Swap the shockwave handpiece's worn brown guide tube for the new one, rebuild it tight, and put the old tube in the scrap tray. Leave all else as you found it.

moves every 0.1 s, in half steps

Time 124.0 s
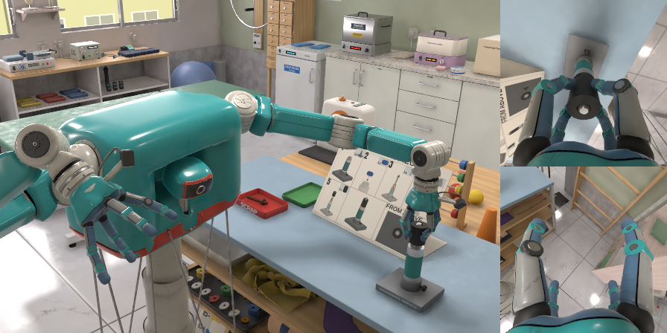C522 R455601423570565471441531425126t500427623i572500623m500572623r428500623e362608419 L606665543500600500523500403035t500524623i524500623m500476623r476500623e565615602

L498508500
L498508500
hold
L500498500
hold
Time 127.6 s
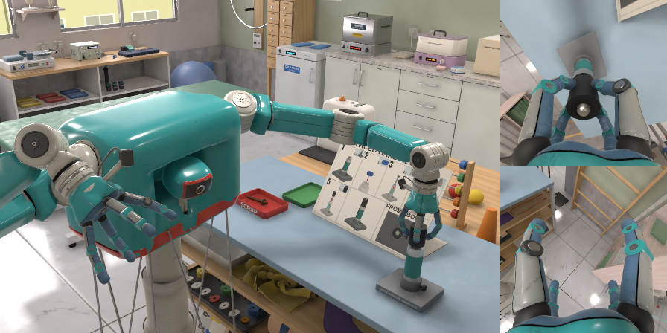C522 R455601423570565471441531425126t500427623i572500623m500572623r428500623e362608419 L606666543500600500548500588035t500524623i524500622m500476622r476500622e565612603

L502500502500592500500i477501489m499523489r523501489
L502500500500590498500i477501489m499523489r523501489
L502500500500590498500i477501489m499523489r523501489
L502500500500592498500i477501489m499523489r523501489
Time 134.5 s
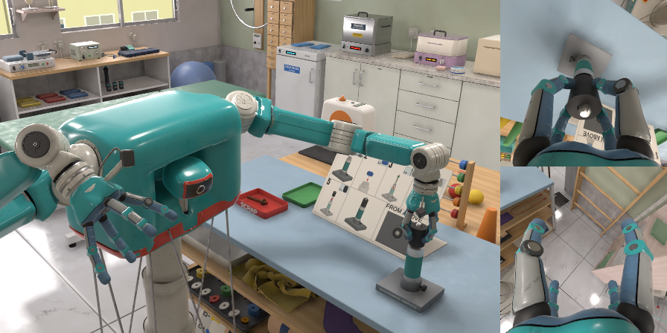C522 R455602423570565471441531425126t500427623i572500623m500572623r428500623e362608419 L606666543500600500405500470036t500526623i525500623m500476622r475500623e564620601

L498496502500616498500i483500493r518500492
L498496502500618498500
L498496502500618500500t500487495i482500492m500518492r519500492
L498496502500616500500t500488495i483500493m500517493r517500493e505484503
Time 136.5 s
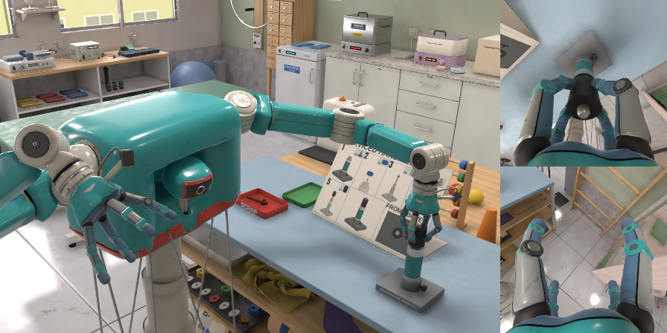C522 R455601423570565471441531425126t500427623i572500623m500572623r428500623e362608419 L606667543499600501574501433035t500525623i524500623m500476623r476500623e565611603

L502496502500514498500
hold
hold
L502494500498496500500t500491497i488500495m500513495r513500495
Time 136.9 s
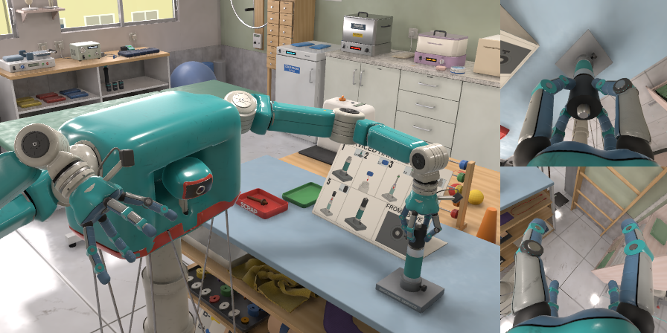C522 R455601423570565471441531425126t500427623i572500623m500572623r428500623e362608419 L606667543500600500572501431035t500525623i524500623m500476623r475500623e565611603

L502494500498490500500t500499500i499500500m500501500r501500500
L500496500500474498500t500502500i501500500m500499500r499500500
L500496500500452498500t500503500i503500500m500498500r498500500
L500496500500420500500t500504500i503500500m500497500r497500500e500498500
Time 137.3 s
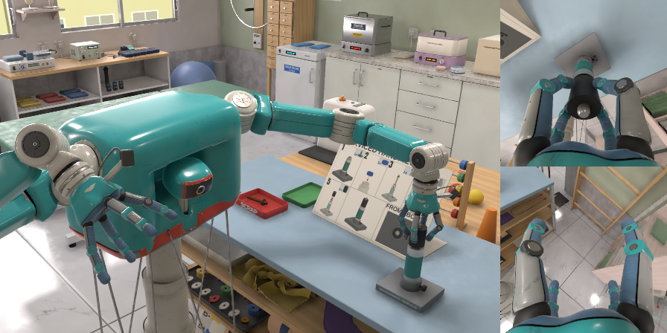C522 R455601423570565471441531425126t500427623i572500623m500572623r428500623e362608419 L606666543500600500588500453040t500527623i526500623m500474623r473500624e565612603

L498498500500396502500t500505500i506500500m500494500r494500500
L498498500500386500500m500493500
L498498500500386500500m500495500
L498496500500386500500m500498500
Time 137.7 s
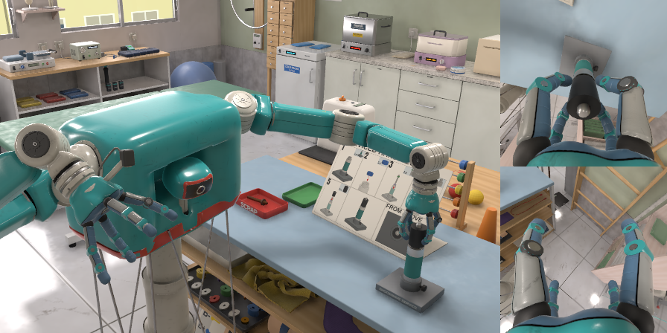C522 R455601423570565471441531425126t500427623i572500623m500572623r428500623e362608419 L606666543500600500593500536051t500532623i531500623m500467623r468500624e565613603

L498498500500384502500i501500500
L498498500500384500500
L498498500500384500500e500502500
L498496500500386500500
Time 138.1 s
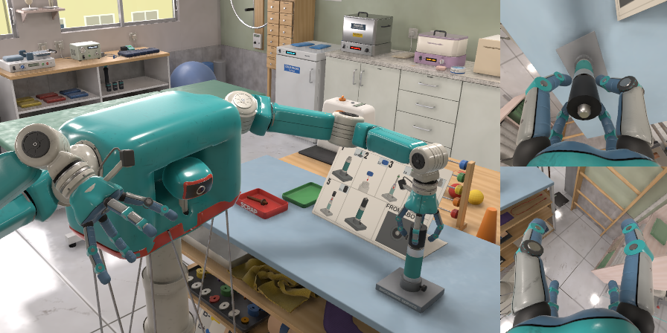C522 R455602423570565471441531425126t500427623i572500623m500572623r428500623e362608419 L606666543500600500532500595051t500532623i532500623m500467623r467500624e565614603

L500496500500386500500
L498498500500384502500
L500498502500384502500
L500496502500384500500
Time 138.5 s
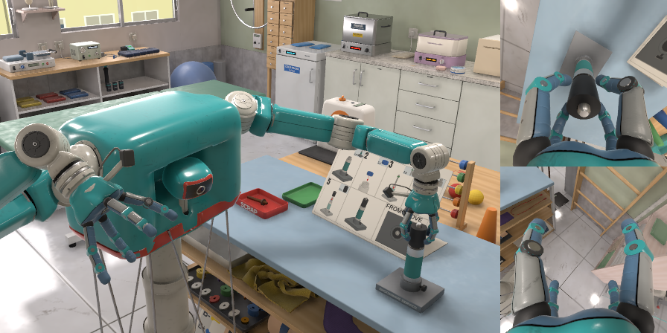C522 R455601423570565471441531425126t500427623i572500623m500572623r428500623e362608419 L606666543499600500448499585051t500532623i532500623m500467623r467500624e565616602

L498498500500386500500
L498498500500384500500e498506500
L498498500500384500500
L498496500500384500500
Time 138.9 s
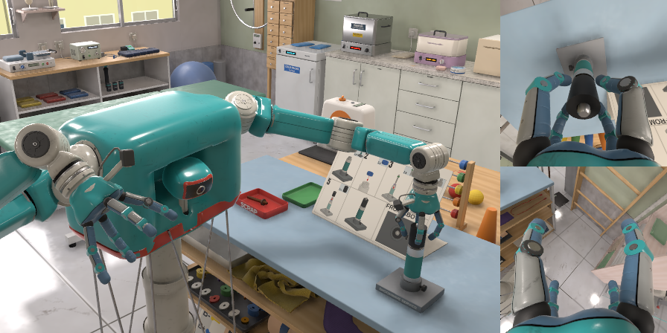C522 R455601423570565471441531425126t500427623i572500623m500572623r428500623e362608419 L606666543500600500401500514051t500532623i532500623m500467623r467500624e564617602

L498498500500384500500
L498496502500384500500
L500496502500386500500
L498498500500386500500e497510497
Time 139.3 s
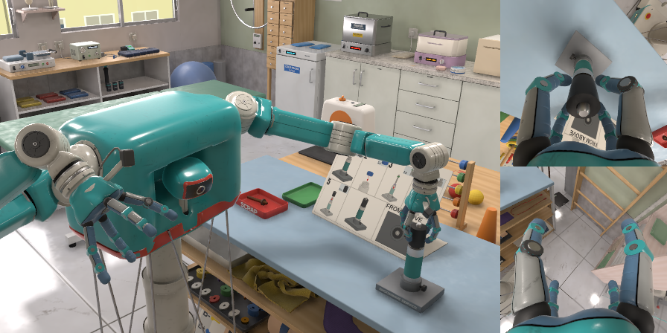C522 R455601423570565471441531425126t500427623i572500623m500572623r428500623e362608419 L606666543500600500426500433051t500532623i532500623m500467623r467500624e564620601

L498498500500384500500
L498498500500384500500
L498498502500388500500
L498498500500406500500
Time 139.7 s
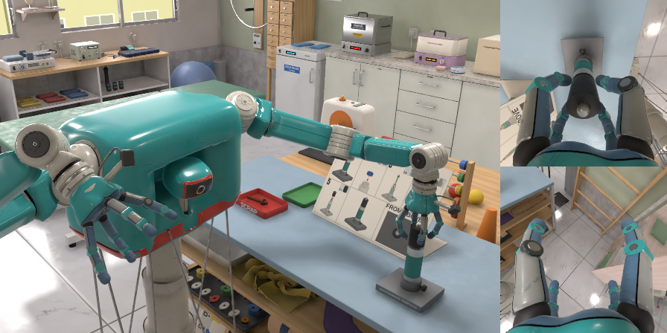C522 R455601423570565471441531425126t500427623i572500623m500572623r428500623e362608419 L606666543500600500501500400051t500532623i532500623m500467623r467500624e563623600

L500496500500430502500e499502496
L500496502500460502500
L500496502500486500500
L498498500
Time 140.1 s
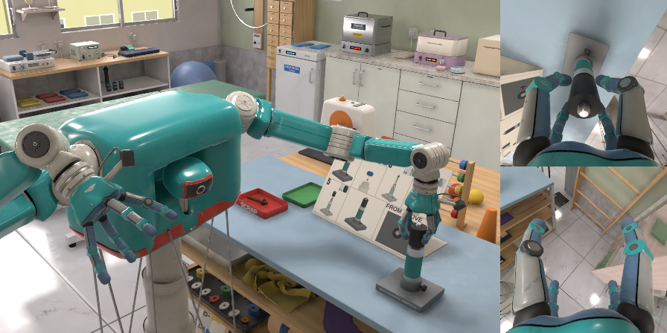C522 R455601423570565471441531425126t500427623i572500623m500572623r428500623e362608419 L606666543499600500526500404051t500532623i532500623m500467623r467500624e563624600

hold
L498498500
hold
L498498502500502500500t500496500i495500500m500505500r506500500
L498498502500504500500
L498498500500512500500t500496500m500505500r506500500
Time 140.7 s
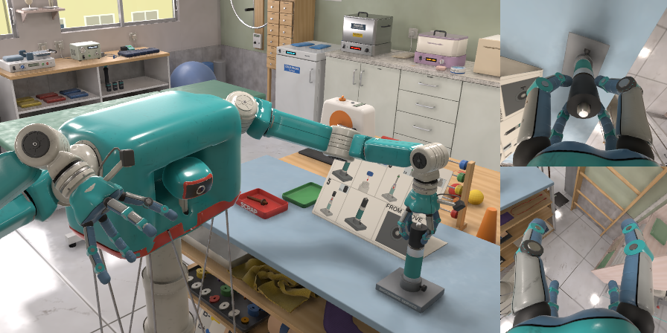C522 R455601423570565471441531425126t500427623i572500623m500572623r428500623e362608419 L606666543499600500525500403046t500529623i529500623m500470623r470500624e563624600

L500496500500526498500t500496500i495500500m500505500r506500499
L500496500500554498500t500496500i499500500m500505500r506500499
L498496500500588500500t500496500m500505500r506500500
L498496502500608500500t500499500i499500500m500501500r501500500
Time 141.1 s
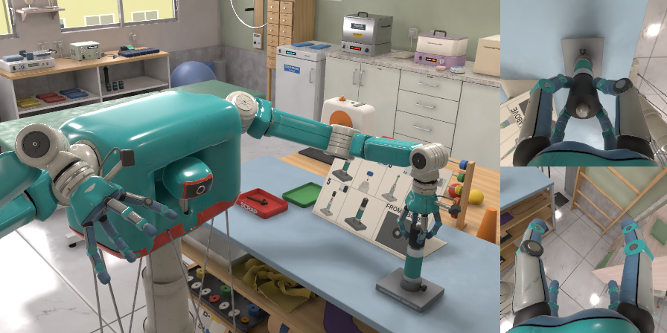C522 R455601423570565471441531425126t500427623i572500623m500572623r428500623e362608419 L606666543500600500484500401038t500526623i528500623m500474624r475500623e563623600

L500498502500616500500t500494498i488500496m500510496r509500497
L500498500500618500500t500488495i479500492m500519492r517500492
L500496500498616500500m500519492
L500496500498618500500m500518492r517500492e504482507
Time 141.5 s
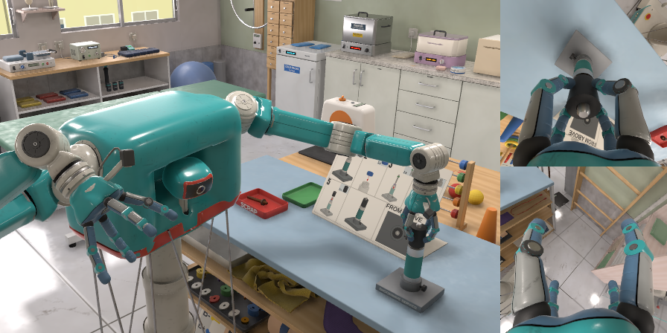C522 R455601423570565471441531425126t500427623i572500623m500572623r428500623e362608419 L606666543499600500413500450036t500525623i525500623m500476623r476500623e564620601

L498496500500616498500t500488495r518500492
L498496500500618498500i481500492m500518492
L498496500500618500500m500519491r518500491
L498496500500618500500i480500491r519500491
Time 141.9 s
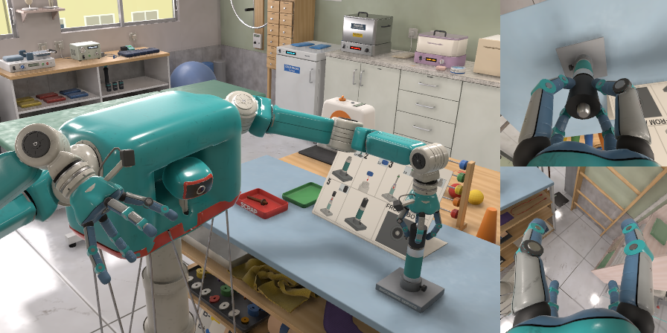C522 R455601423570565471441531425126t500427623i572500623m500572623r428500623e362608419 L606666543500600500407500536035t500524623i525500623m500476623r477500623e564617602

L498494500500616500500t500487495m500520491
L498494500500618500500t500486493i477500489m500522489r521500489
L498496500500618500500t500485493i476500488m500524488r523500488
L496494501500618500500t500484493
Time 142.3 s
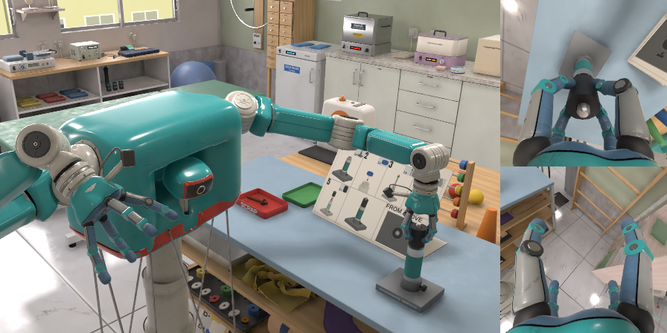C522 R455601423570565471441531425126t500427623i572500623m500572623r428500623e362608419 L606666543500600500459500591035t500524622i525500623m500476623r477500623e565616602

L496494501500616500500e502488502
L496494501500616500500
L496494501498616498500
L496494501498618498500
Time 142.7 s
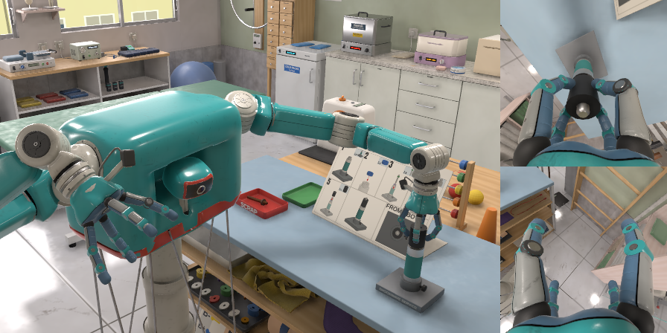C522 R455601423570565471441531425126t500427623i572500623m500572623r428500623e362608419 L606667543500600500553500585035t500524622i525500623m500476623r477500623e565614603

L497494503500618500500
L498494502502618500500
L498494502500616498500e503484503
L498494502500616498500
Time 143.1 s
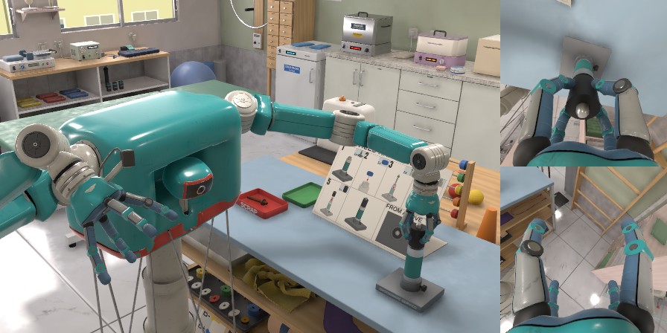C522 R455602423570565471441531425126t500427623i572500623m500572623r428500623e362608419 L606667543500600500599500512035t500524622i525500623m500476623r477500623e565612603

L498494502500618500500
L498494502500606500500
L498494502500586498500
L498494502500556498500
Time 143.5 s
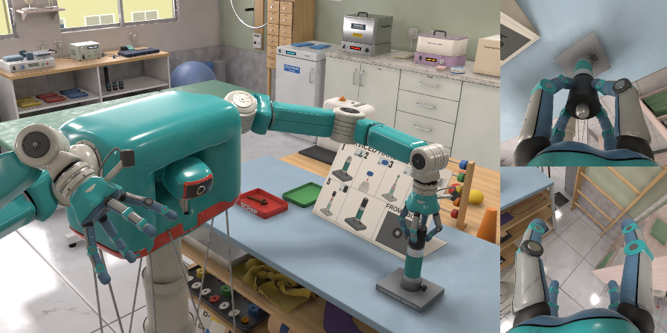C522 R455602423570565471441531425126t500427623i572500623m500572623r428500623e362608419 L606667543500600500579500438035t500524623i525500623m500476623r477500623e565611603

L500494502500524500500
hold
hold
L500494502500498500500t500488495i481500492m501519492r518500492
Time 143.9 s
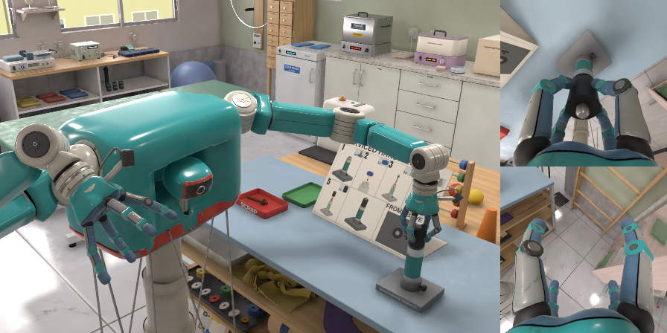C522 R455601423570565471441531425126t500427623i572500623m500572623r428500623e362608419 L606667543500600500572500430035t500524623i525500623m500476623r477500623e565611603

L500494502500492500500t500496499i493500498m500507498r506500498
L500494502500474500500t500501500i501500500m500499500r499500500
L500494502500450500500t500502500i502500500m500498500r498500500
L498496502500420500500t500503500i503500500m500497500r497500500
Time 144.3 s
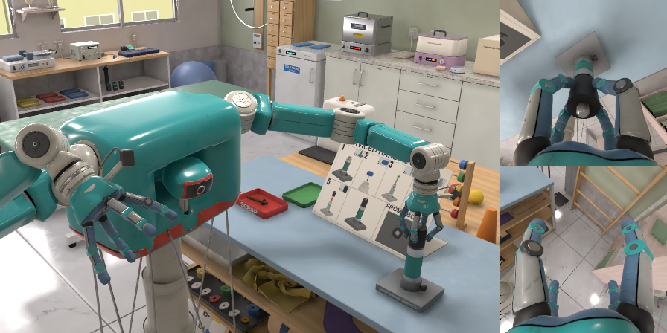C522 R455601423570565471441531425126t500427623i572500623m500572623r428500623e362608419 L606666543500600500588500453040t500526623i527500623m500473624r474500623e565611603

L498498502500396500500t500504500i504500500m500496500r497500500
L498498500500388500500t500506500i505500500m500494500r494500500
L498498500500384500500t500504500e500502500
L498498500500386500500m500497500r496500500
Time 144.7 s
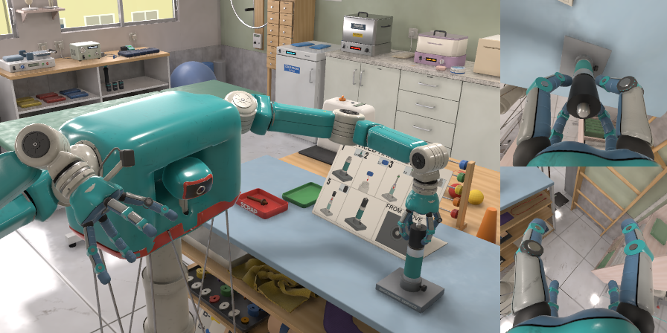C522 R455602423570565471441531425126t500427623i572500623m500572623r428500623e362608419 L606666543500600500594500535050t500532623i531500623m500468624r468500623e565612603

L498498502500384500500
L498498500500384502500
L500498500500384500500
L500498500500386500500
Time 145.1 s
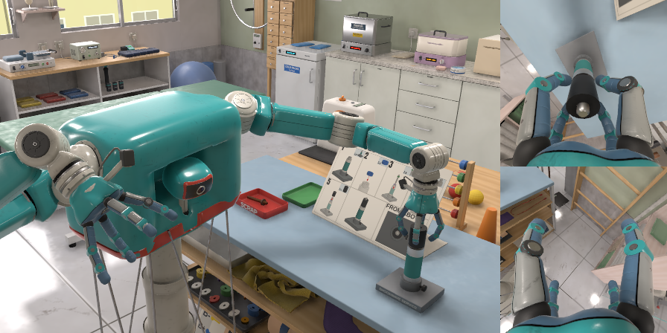C522 R455601423570565471441531425126t500427623i572500623m500572623r428500623e362608419 L606666543500600500532500595051t500532623i532500623m500468624r467500623e565614603

L498498500500386500500
L498496502500384500500e500502500
L498498500500384500500
L500496500498386500500
